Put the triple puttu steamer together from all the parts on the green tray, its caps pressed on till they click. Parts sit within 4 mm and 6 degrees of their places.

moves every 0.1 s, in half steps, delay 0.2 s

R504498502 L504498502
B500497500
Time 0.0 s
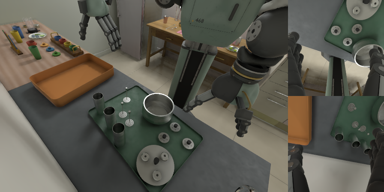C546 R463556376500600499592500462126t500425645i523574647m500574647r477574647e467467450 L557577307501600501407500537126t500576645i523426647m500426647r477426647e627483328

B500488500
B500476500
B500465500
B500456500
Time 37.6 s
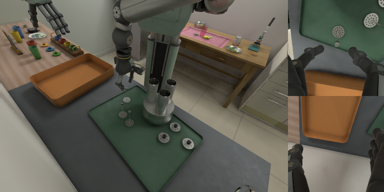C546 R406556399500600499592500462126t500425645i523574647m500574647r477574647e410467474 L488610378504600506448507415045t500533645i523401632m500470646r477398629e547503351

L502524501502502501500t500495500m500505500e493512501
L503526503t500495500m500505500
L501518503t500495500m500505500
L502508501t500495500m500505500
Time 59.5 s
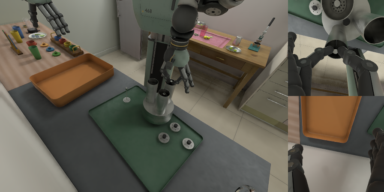C546 R406556399500600499592500462126t500425645i523574647m500574647r477574647e410467474 L537588360505600498415505552006t500512644i523422645m500488646r477415643e599480352

L504500502t500503500i500498499
L504496502t500508500i500497499m500493500
L504490502t500513500i500487493m500487501r500491494
L502476501t500518500i500484490m500482501r500489492
L503462499t500519500i500484489m500481501r500488491
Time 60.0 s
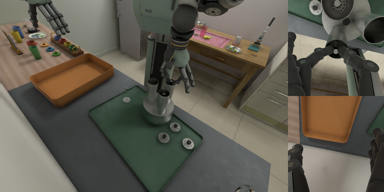C546 R406556399500600499592500462126t500425645i523574647m500574647r477574647e410467474 L538588360505600498415505552009t500514644i523420645m500487645r477414641e599480352

L509454489t500510501i500489492m500492501r500492493
L516456474500498500500t500501501i500492493m500500501r500493494
L526470453501494503500i500495496m500504500r500496496e539494516
L537488433501492503500t500497500m500504500r500496496
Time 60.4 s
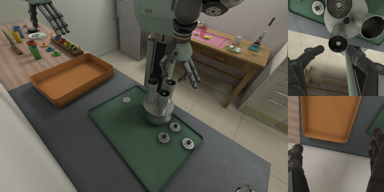C546 R406556399500600499592500462126t500425645i523574647m500574647r477574647e410467474 L538580359505600498415505552045t500532644i523403634m500469646r477402634e602477355

L546506418501490503500t500498500i500498498r500496496
L550520411501490503500r500498498
L549532408501490503500
L546538413501490503500
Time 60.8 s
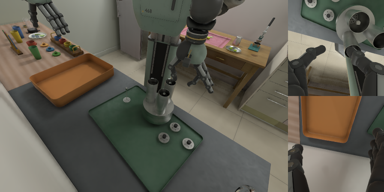C546 R406556399500600499592500462126t500425645i523574647m500574647r477574647e410467474 L545577345503600499412503547039t500530645i523398630m500473647r477402633e612478357

L544546419501492503500r500498498
L541556424499492502500e512552479
L532568440499492502500e512566475
L524576456499494502500e505566476
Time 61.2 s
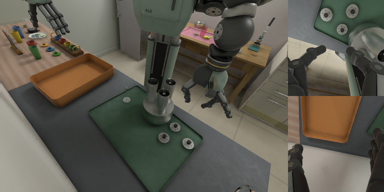C546 R406556399500600499592500462126t500425645i523574647m500574647r477574647e410467474 L555586326501600501409500541038t500529645i523398629m500473647r477403634e618486355

L513586475e497564477
L503590493e497566479
L500592500e493562481
L501592503e494568484
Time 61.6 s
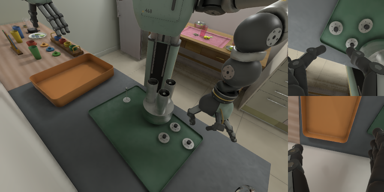C546 R406556399500600499592500462126t500425645i523574647m500574647r477574647e409467474 L561603315500600502407499537038t500529645i523398629m500473647r477405635e619501349

L501572503
L501548503
L499524502
L501506503
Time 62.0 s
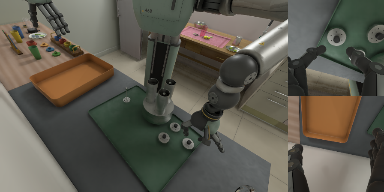C546 R406556399500600499592500462126t500425645i523574647m500574647r477574647e409467474 L561623315500600502407499537038t500529645i523398629m500473647r477405635e618514346

hold
hold
hold
hold
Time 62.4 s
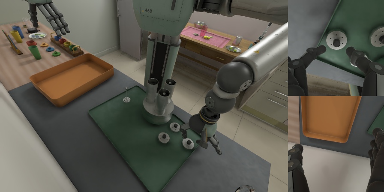C546 R406556399500600499592500462126t500425645i523574647m500574647r477574647e409467474 L561626315500600501407499537038t500529645i523398629m500473647r477405635e617516346

L499498502
L497498501
hold
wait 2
L502510501t500496500m500503500r500493494
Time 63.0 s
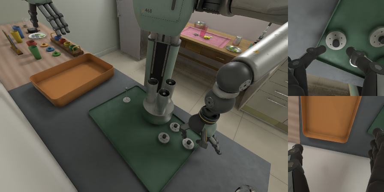C546 R406556399500600499592500462126t500425645i523574647m500574647r477574647e409467474 L560626315500600501407499537038t500529645i523398629m500473647r477405635e617516345

L504522502t500493500m500507500
L503528503t500490500m500510500
L501526503t500489500m500511500
L501518503t500497499i500500501m500504499
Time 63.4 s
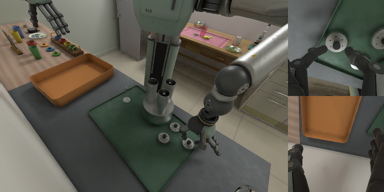C546 R406556399500600499592500462126t500425645i523574647m500574647r477574647e409467474 L561629315500600501407499537030t500525645i523398629m500477647r477401633e616517345

L500506500t500492497i500502502m500512496r500500499
L502502501t500498500i500500501m500502500r500497497
L501500503499498502500t500500501r500497497
Lt500494498i500502502m500508497r500497498
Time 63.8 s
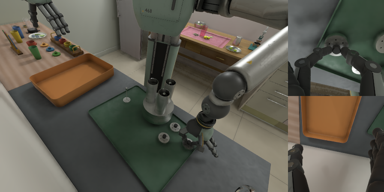C546 R406556399500600499592500462126t500425645i523574647m500574647r477574647e409467474 L561633315500600501407499537013t500517644i523398630m500487645r477402633e615519345

L501496503500500500500t500488495i500506505m500518492r500501501
L502484501t500486494m500521490r500505504
L500468500i500506505r500507506
L501442503t500486494i500506505m500521490r500507505
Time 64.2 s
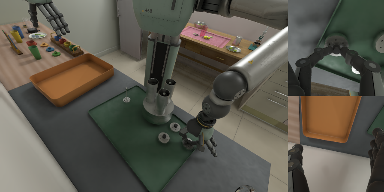C546 R406556399500600499592500462126t500425645i523574647m500574647r477574647e409467474 L561632315499600501407499536011t500516644i523401633m500487645r477401633e616519345

L501418503i500507505r500505504
L502404501i500507505r500503502
L499400502e506448511
L498398505i500504503
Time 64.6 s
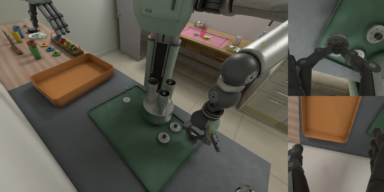C546 R406556399500600500592500462126t500425645i523574647m500574647r477574647e409467474 L561618315499600501407499537011t500516644i523409638m500488645r477411640e619514347

L493400510i500502501r500501501
L479406521e493450510
L465414533i500499499e479442508
L453426545e470438508
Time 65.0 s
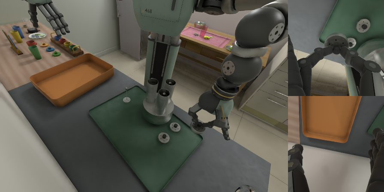C546 R406556399500600500592500462126t500425645i523574647m500574647r477574647e409467474 L559596316499600501407499536011t500516644i523414642m500488645r477411640e622503350

L442436555e459438508
L435448560e454452503
L431456563e450454503
L434466562e447454504
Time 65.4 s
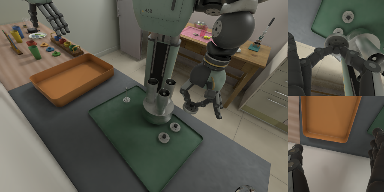C546 R406556399500600500592500462126t500425645i523574647m500574647r477574647e409467474 L548581327499600501407499536011t500516644i523416643m500488645r477412641e616490352

L435472560e446464502
L446488550
L464504536
L478518523
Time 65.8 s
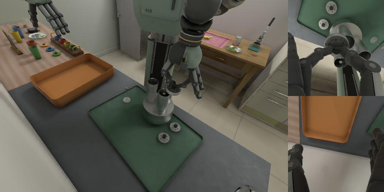C546 R406556399500600499592500462126t500425645i523574647m500574647r477574647e409467474 L533574340500600500407499536011t500516644i523416643m500488645r477412641e605480353

L491526509
L500518504
hold
hold
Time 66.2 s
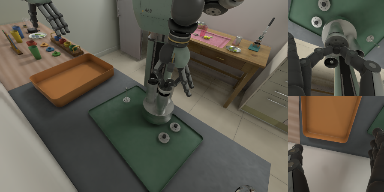C546 R406556399500600500592500462126t500425645i523574647m500574647r477574647e409467474 L529578344500600501407499536011t500516644i523416643m500488645r477412641e600481351

hold
hold
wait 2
L504500500
hold
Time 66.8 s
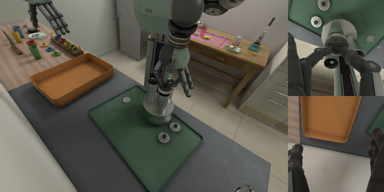C546 R406556399500600499592500462126t500425645i523574647m500574647r477574647e409467474 L529578344499600501407499536011t500516644i523416643m500488645r477412641e600482351

L502498501
hold
hold
L501508503499500497500
L501518503497500497500
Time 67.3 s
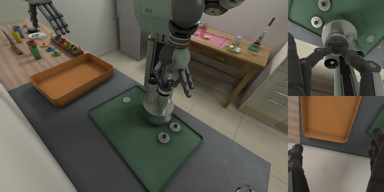C546 R406556399500600499592500462126t500425645i523574647m500574647r477574647e409467474 L529578344499600501407499536011t500516644i523416643m500488645r477412641e600482351

L501524503
L501526503
L504520502
L504516502
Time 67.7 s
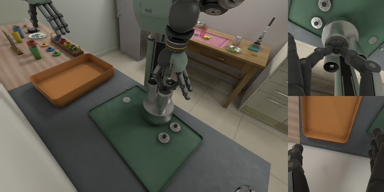C546 R406556399500600499592500462126t500425645i523574647m500574647r477574647e409467474 L528583344501600500407501536011t500516644i523416643m500488645r477412641e598483350

L504518502
L504524502
L504526502
L504530500
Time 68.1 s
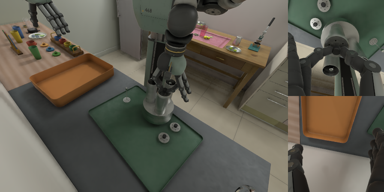C546 R406556400500600499592500462126t500425645i523574647m500574647r477574647e409467474 L528585344501600499407501536010t500515643i523416643m500487645r477412641e597485349

hold
L506526501
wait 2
L506518501t500494499i500498499m500511497
L506512501t500500501i500499500m500501500
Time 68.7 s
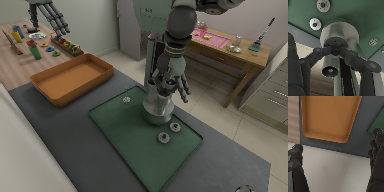C546 R406556400500600499592500462126t500425645i523574647m500574647r477574647e409467473 L528586344500600499407501537010t500514642i523416643m500487644r477412641e597486349

L506508501t500501500m500500501
L506506501501500498500
L505502502i500501500m500499500e495494502
L505500502t500501500i500499500m500499500r500499499
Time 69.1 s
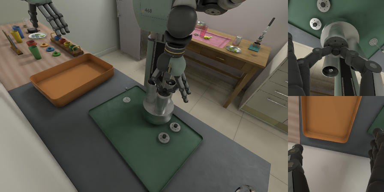C546 R406556399500600499592500462126t500425645i523574647m500574647r477574647e409467473 L528586344501600500407501537013t500516642i523415643m500485644r477412641e597486349

L504496502t500506501i500498499m500495500r500497498
L504492502t500506501i500499500m500494501r500497498
L504478502i500498499m500496500
L501462503t500504501i500492494m500497501r500494496
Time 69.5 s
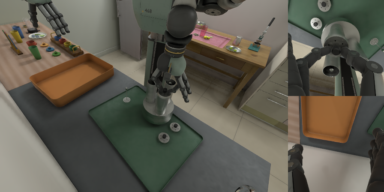C546 R406556399500600499592500462126t500425645i523574647m500574647r477574647e410467474 L529585344502600500407502537019t500519643i523414642m500482645r477410640e596484349

L494450508500496500500t500504501i500493495m500497501
L486448516500488500500i500489492
L473458525500478500500t500503501m500498501r500496497
L464476534501472498500i500492494m500498501r500496497
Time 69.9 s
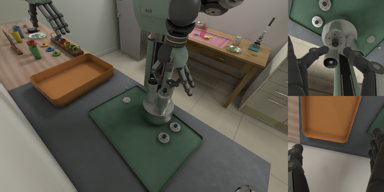C546 R406556399500600500592500462126t500425645i523574647m500574647r477574647e409467474 L528577345501600500406501534027t500523644i523411640m500478646r477407637e597481351

L458490538499468497500i500496496r500496497
L453500540499466497500i500496496r500496496e439484507
L451508544501464498500r500496496e437478513
L453512545501464498500i500494495e439492507
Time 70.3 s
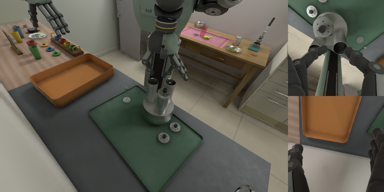C546 R406556399500600499592500462126t500425645i523574647m500574647r477574647e410467474 L519572352503600500401503513031t500525644i523403634m500476647r477403634e590478352

L456516544501464498500r500494495e442510498
L454522543500462500500e441518495
L453526540500462500500
L454528543501464498500
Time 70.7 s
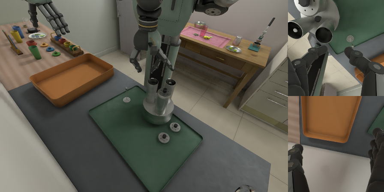C546 R406556399500600499592500462126t500425645i523574647m500574647r477574647e410467474 L508575362505600501401505484032t500525644i523399631m500476647r477401633e576476354

L454536543501464498500
L454548543500464500500
L458562540502466501500
L461576537502468501500
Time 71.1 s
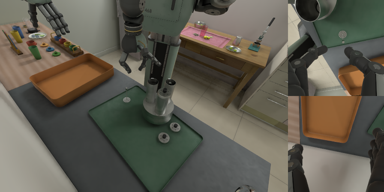C546 R406556399500600499592500462126t500425645i523574647m500574647r477574647e410467474 L496584372506600503411507455032t500525644i523397629m500476647r477397629e559484353

L472586527500476500500
L484584517500486500500
L493570510500492500500e472544498
L500550504
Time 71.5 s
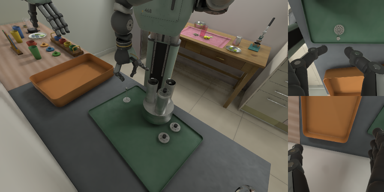C546 R406556399500600499592500462126t500425645i523574647m500574647r477574647e410467474 L489600378506600505420508440032t500525644i523397629m500476647r477397629e550494352

L502524501
L502506501
hold
hold
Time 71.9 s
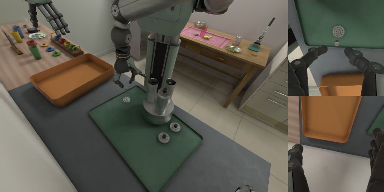C546 R406556399500600499592500462126t500425645i523574647m500574647r477574647e410467474 L488609378506600505422508438032t500525644i523397629m500476647r477397629e545501352

L504510502t500497500m500504500
L504522502t500496500m500505500
L504528502m500505500
L502526501t500496501m500505500
L502518501t500496501m500505500
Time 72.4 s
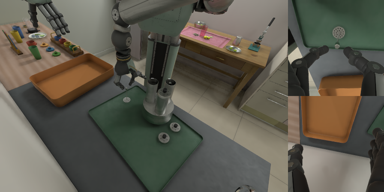C546 R406556399500600499592500462126t500425645i523574647m500574647r477574647e410467474 L488613379506600505422508438026t500523644i523397629m500479647r477397629e545503352

L502508501t500496500m500505500
Lt500495500m500505500
Lt500494500m500505500
Lm500505500
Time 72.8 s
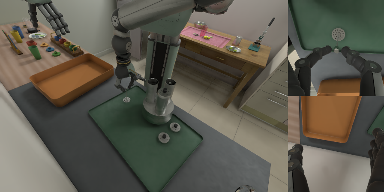C546 R406556399500600499592500462126t500425645i523574647m500574647r477574647e410467474 L488616379506600505422508438016t500519645i523397629m500485647r477397629e544506352

L504496502t500495500m500503500
L504484502t500497499i500501500m500505498r500501500
L502466501t500494497i500503503m500510495r500503503
L502440501t500493496i500506505m500513494r500506505
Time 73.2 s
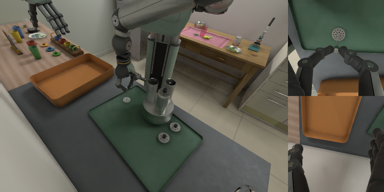C546 R406556399500600499592500462126t500425645i523574647m500574647r477574647e410467474 L488616379506600505422508438008t500514645i523398629m500488647r477397629e544506352

L504416502i500506505r500506505
L504402502t500492497i500506505m500513495r500508506e524438509
L504398500i500506505r500506505e525436513
L508396497502498501500i500507505r500503502e529438513
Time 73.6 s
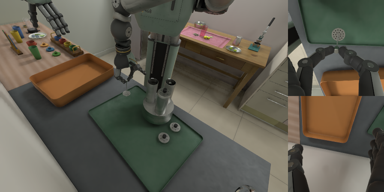C546 R406556399500600499592500462126t500425645i523574647m500574647r477574647e410467474 L488601378506600505422507438006t500514644i523403634m500490646r477405636e547498352

L515398491500496500500e538438513
L532404484500490500500e550428521
L549414474501486498500i500504502r500503502e565436517
L565424464500480500500e578452507
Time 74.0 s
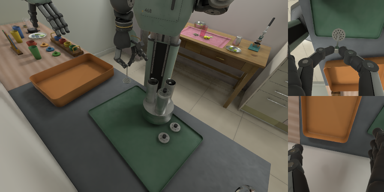C546 R406556399500600499592500462126t500425645i523574647m500574647r477574647e410467474 L490579377505600505423507436006t500514645i523411640m500490646r477410640e555484355

L575438457500476500500i500504502r500503502e587454511
L581450453501474498500i500505503e589462512
L577460456501474498500e582482504
L565478464500478500500e564496499
